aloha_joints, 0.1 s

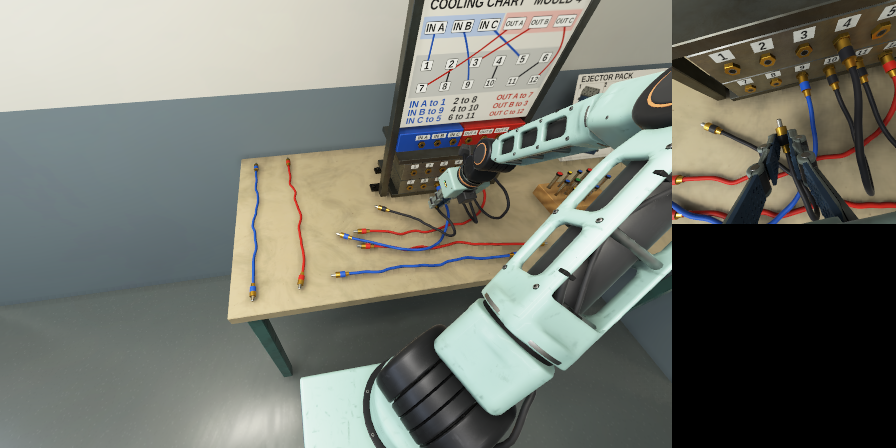R joints 65 44 38 108 -31 19 -14, 529 -275 78, 41 1 -91, 3 -100 0, 15. Torso joints 408. Base. Head -9 50. Camera -4 123 690, 63 -10 -77, -16 -99 0
[1.143, 0.767, 0.665, 1.878, -0.534, 0.324, -0.248, 0.11, 0.408, 0.000, 0.000, 0.000, -0.162, 0.881]

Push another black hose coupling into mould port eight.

[1.039, 0.816, 0.596, 1.792, -0.536, 0.317, -0.193, 0.00, 0.409, 0.000, 0.000, 0.000, -0.161, 0.880]
